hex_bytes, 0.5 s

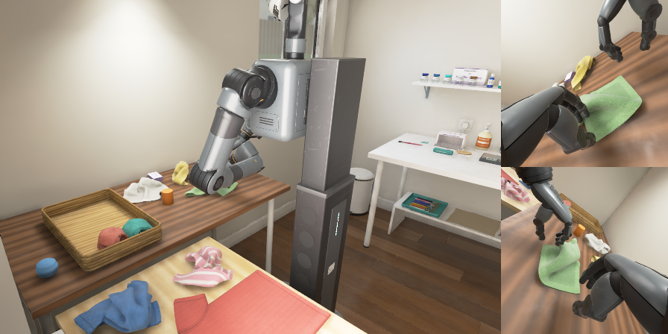R -79 546 1476, -6 100 -5, -88 -8 -47, 34, tips 17 21 124, 26 71 125, 6 72 125, -15 72 121. L -108 580 1298, -10 99 6, 87 11 -49, 30, tips 17 -24 124, 26 -70 124, 6 -70 125, -15 -70 121. Base. Camera 1378, 1 36 93, 100 -2 0

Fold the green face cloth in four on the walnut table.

7AE9AF9807C486345BABC80180D8008008008008007F47FF8008008007FD813883800800800B18800800800800800800800800800800800800800800800
